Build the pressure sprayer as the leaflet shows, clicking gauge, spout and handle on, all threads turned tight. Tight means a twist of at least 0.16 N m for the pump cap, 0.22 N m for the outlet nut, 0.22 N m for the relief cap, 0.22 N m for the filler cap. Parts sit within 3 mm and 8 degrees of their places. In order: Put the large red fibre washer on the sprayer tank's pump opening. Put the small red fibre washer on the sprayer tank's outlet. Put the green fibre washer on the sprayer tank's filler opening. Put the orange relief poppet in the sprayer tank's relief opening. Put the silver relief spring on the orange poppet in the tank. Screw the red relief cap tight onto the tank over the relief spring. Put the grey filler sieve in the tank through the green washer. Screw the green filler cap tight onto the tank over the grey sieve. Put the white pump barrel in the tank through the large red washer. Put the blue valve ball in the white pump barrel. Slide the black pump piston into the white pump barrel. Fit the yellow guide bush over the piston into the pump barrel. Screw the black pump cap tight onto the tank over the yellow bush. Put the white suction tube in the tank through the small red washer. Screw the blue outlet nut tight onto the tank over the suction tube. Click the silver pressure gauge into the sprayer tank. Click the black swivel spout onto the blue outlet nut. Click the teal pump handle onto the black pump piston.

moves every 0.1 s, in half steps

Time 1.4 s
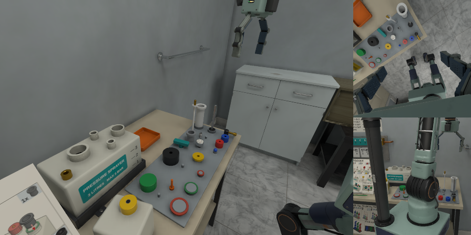C528 R558524405501600500576500565138e622450343

hold
B500501501
B502505504
B503510507
B505515511
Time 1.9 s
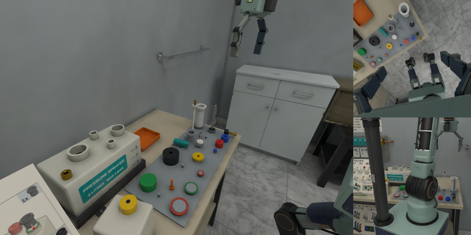C528 R555524403500600500576500566138e619450342

B506519515
B507522518
B509526520
B510530523
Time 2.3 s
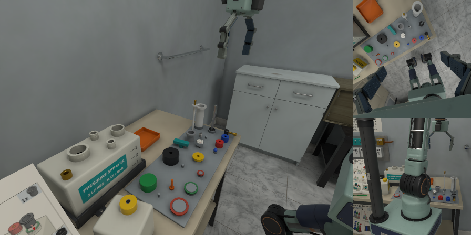C528 R542524394500600500572500569138e609450337

B510533525
B511535527
B511535527
B511537528
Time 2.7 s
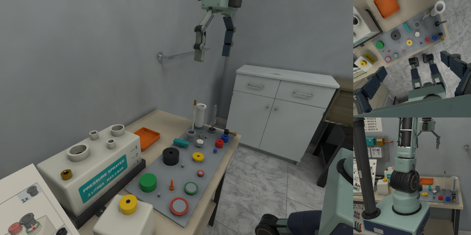C528 R521524380501600500566499575138e593450328

B511537528
B512536529
B511535528
B511534526
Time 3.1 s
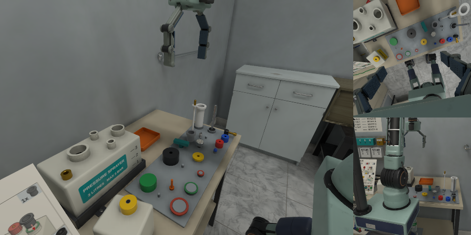C528 R501524363501600500559499581138e577450318

B510532524
B509529522
B508525519
B507521516
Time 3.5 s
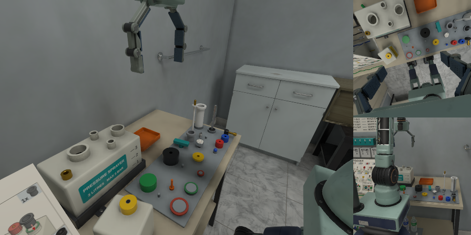C528 R486524347501600500554499584138e565450308

B506517514
B504512510
B502508506
hold
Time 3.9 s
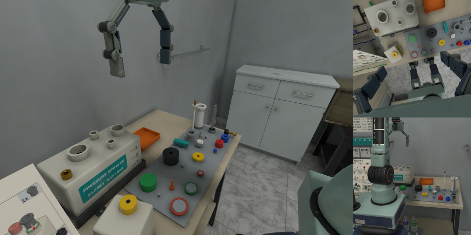C528 R479524340501600500551499586138e559450303

hold
hold
hold
hold
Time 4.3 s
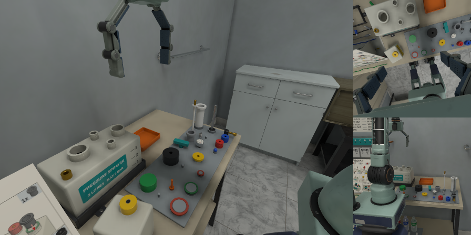C528 R479524340501600500551499586138e560450303

hold
R505516497500496500460
R511536493500492500460
R516566488500486500460
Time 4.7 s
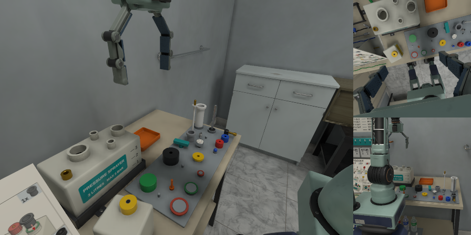C528 R481528339501600500548499588128e560450302

R524590483500480500460
R529606480500476500460
R531610481502474501469
R531612481500474500500
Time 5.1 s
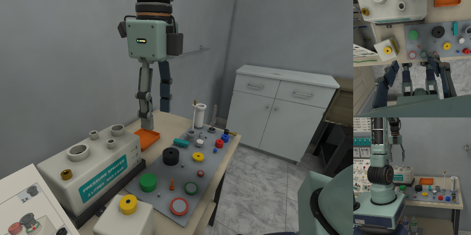C528 R487550335501600501532499595072e562449301

R532614479500474500500
R532612479500474500500
R532612479500474500500
R532614479502474501500
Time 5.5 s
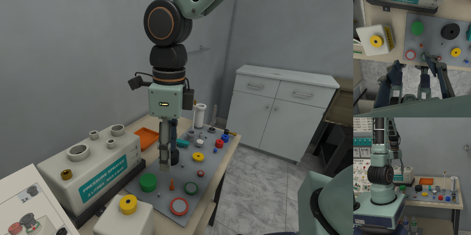C528 R494575330501600500512500599070e558451304

R532614479502474501500
R529608482500478500500
R521600486500482500500
R513576492500490500500
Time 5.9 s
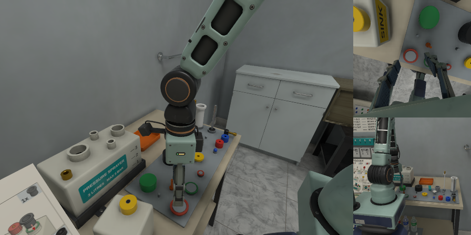C528 R500600326501600501495500600070e546456312

R505544497502496501500
R503520499
R501504498500500500500
R500500500
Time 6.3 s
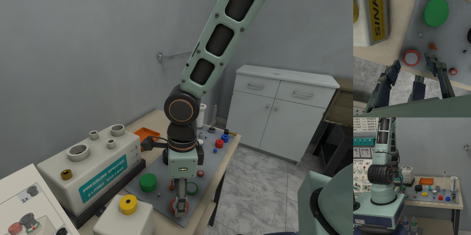C528 R501606325501600501493499600070e541458314

hold
hold
hold
R501506498
R503514497
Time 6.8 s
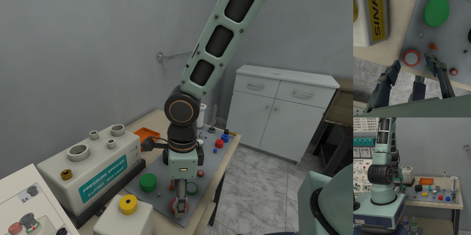C528 R501607325501600501493499600070e541459314

R503518497
R501518498
R500516500
R500514500
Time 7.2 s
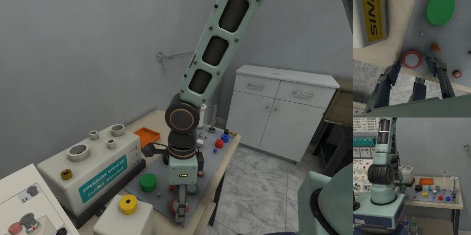C528 R501611325501600501493499600070e538461315

R500508500
hold
hold
R500500500500500500478
hold
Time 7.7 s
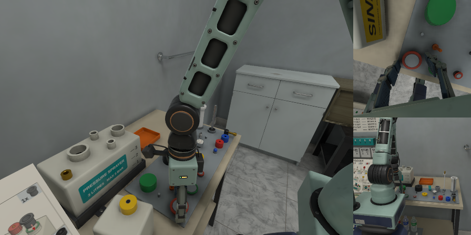C528 R501612325501600501493499600067e537461316

hold
hold
hold
hold
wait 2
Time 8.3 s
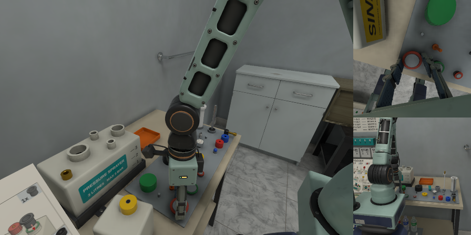C528 R501612325501600501493499600052e537461316

R500484500
R496464501
R482438503
R464420507
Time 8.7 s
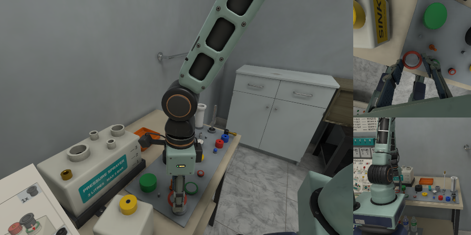C528 R499601326501600501493499600052e543458313

R444414511500502500500
R426418516
R412426518498502499500
R403434520498502499500
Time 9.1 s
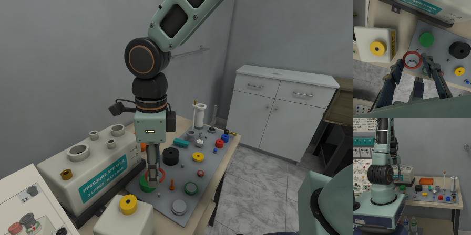C528 R482584329501600501494499600052e546455311

R401442521500504500500
R399446520
R397448522499502502500
R394452523499504502500
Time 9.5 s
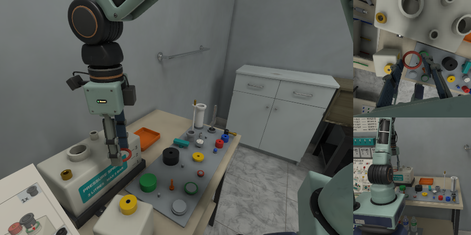C528 R459572334501600501497500600052e537461314

R394456523
R392462522
R397482522501504503500
R407504521
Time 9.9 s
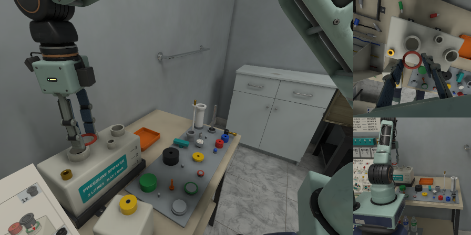C528 R437565339501600501500499600052e521473318

R439522514
R473530506
R493520502
R500508500500500500500
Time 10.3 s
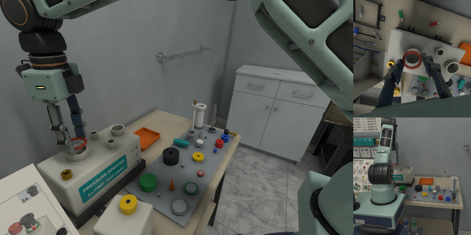C528 R431570340501600501500499600052e514480319

hold
hold
R499502502
R499506504
R499512502
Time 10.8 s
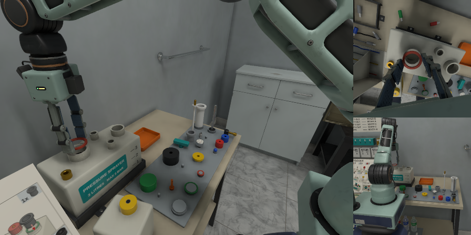C528 R431571340501600501500499600052e514481320

R500518500
R500520500
R500516500
R500508500
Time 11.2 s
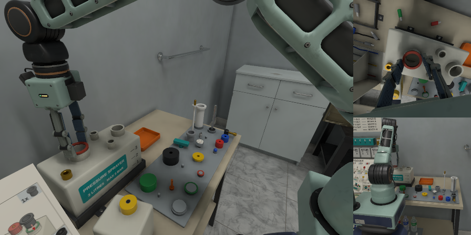C528 R431574340501600501500499600052e513482320

hold
hold
R500500500500500500512
hold
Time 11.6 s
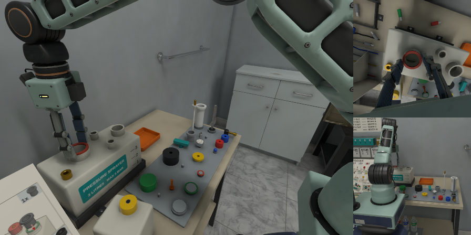C528 R431574340501600501500499600058e513482320

hold
hold
hold
hold
R500486500
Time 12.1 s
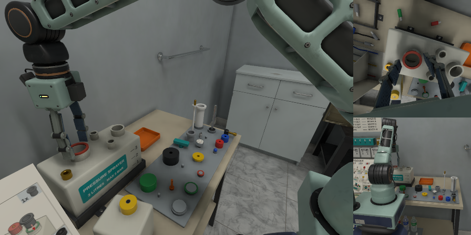C528 R431574340501600501500499600065e513482320

R506470502
R534460507
R568466511500502500476
R595486518
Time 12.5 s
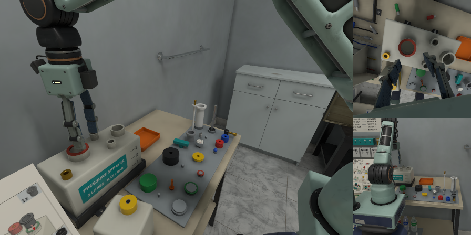C528 R441567342500600501500499600062e520474319

R607512520
R613528521e574450505
R612534519
R609538520
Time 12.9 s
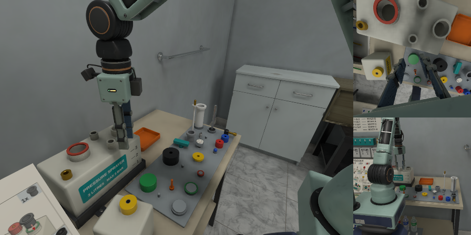C528 R466573347500600501500499600041e537462319

R609540520
R609540520
R609540520
R607542520
